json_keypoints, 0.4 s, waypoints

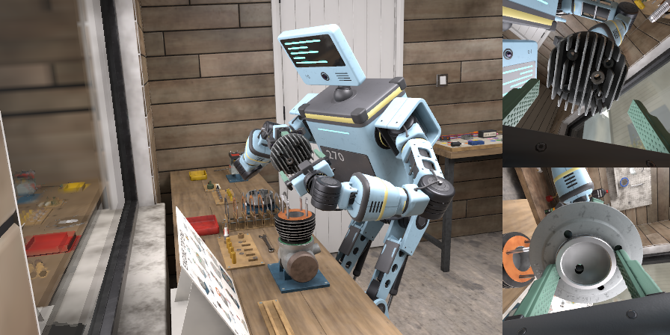R 439 107 379, 32 93 -18, 6 17 98, 71. L 475 212 363, -31 -94 17, 80 -35 -48, 110. Base. Camera 1268 1295 672, -49 -84 -23, -86 51 -6
{"right": {"points": [400.6, -4.8, 400.7, 436.5, 99.2, 334.7, 441.9, 114.4, 424.0]}, "left": {"points": [511.5, 324.5, 342.6, 526.7, 189.4, 331.3, 422.4, 234.9, 394.2]}, "base": [0.0, 0.0, 0.000]}

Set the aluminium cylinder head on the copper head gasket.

{"right": {"points": [400.4, -5.0, 400.7, 436.9, 100.3, 340.6, 441.4, 113.2, 420.3]}, "left": {"points": [494.4, 277.4, 346.4, 508.4, 142.1, 335.8, 405.8, 188.8, 400.4]}}
